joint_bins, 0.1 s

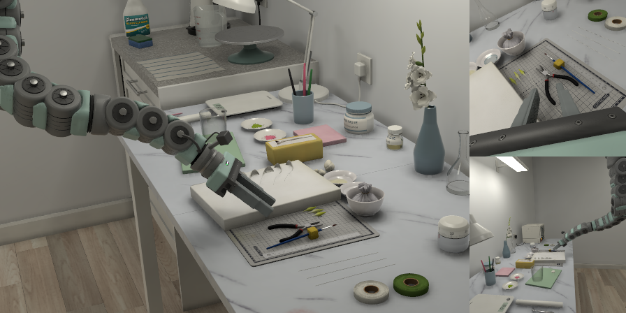R joints 0 -3 29 20 30 -11 -141, 581 -353 61, 67 -37 -65, -48 -88 0, 33. Torso joints 511. Base. Camera 42 -1822 829, 28 88 -38, 94 -33 -7

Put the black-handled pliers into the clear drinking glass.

122 129 127 125 129 130 124 42 128 128 128 128
